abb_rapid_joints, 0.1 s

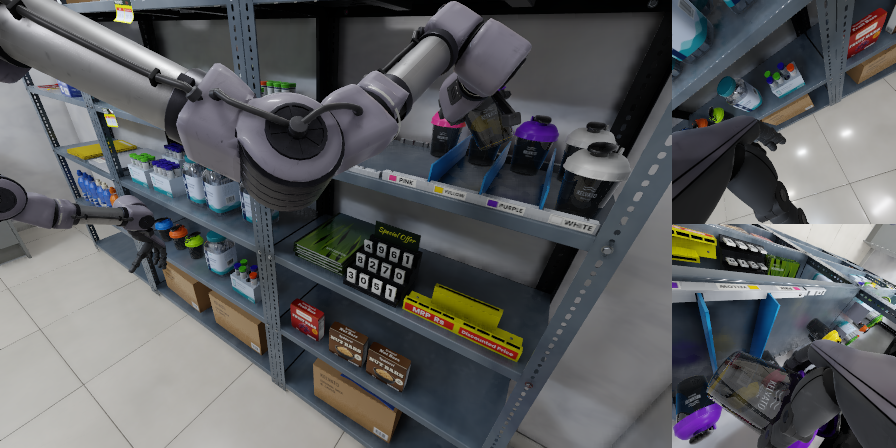R joints 32 55 79 81 -55 -144, 656 -611 1434, 96 -28 -9, 19 82 -54, 79, tips 15 1 126, 25 92 126, 5 98 125, -15 96 122, -37 89 109. L joints 0 -3 63 -11 -56 14, 330 263 858, -50 0 -87, -85 -18 49, 96, tips 15 12 123, 26 -105 124, 5 -106 125, -16 -106 122, -40 -102 103. Torso joints 762. Base. Camera -61 -695 1529, 75 43 -50, 51 -86 3
T_ROB_R: MoveAbsJ [32.2,55.2,78.8,81.1,-55.3,-144.2], vmax, fine, tool0;
T_ROB_R: g_MoveTo 79.2;
T_ROB_R: Set_thumb [14.9,0.6,126.0];
T_ROB_R: Set_index [24.6,91.5,126.0];
T_ROB_R: Set_middle [5.0,98.2,125.1];
T_ROB_R: Set_ring [-15.1,95.6,121.6];
T_ROB_R: Set_little [-36.9,89.1,109.0];
T_ROB_L: MoveAbsJ [-0.2,-3.0,62.9,-11.1,-56.3,14.1], vmax, fine, tool0;
T_ROB_L: g_MoveTo 96.0;
T_ROB_L: Set_thumb [15.0,12.0,123.1];
T_ROB_L: Set_index [25.9,-105.4,124.4];
T_ROB_L: Set_middle [5.0,-106.2,125.3];
T_ROB_L: Set_ring [-16.1,-106.4,121.7];
T_ROB_L: Set_little [-39.7,-102.0,103.2];
Set_torso [761.8];
Set_base [0.0,0.0,0.0];

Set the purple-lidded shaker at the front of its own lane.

T_ROB_R: MoveAbsJ [34.3,56.2,69.7,85.7,-50.6,-143.9], vmax, fine, tool0;
T_ROB_R: g_MoveTo 64.2;
T_ROB_R: Set_thumb [17.3,33.6,125.0];
T_ROB_R: Set_index [23.6,73.5,125.8];
T_ROB_R: Set_middle [5.0,86.0,125.1];
T_ROB_R: Set_ring [-15.2,90.8,122.6];
T_ROB_R: Set_little [-37.2,91.0,108.5];
T_ROB_L: MoveAbsJ [-0.2,-3.0,62.9,-11.1,-56.4,14.1], vmax, fine, tool0;
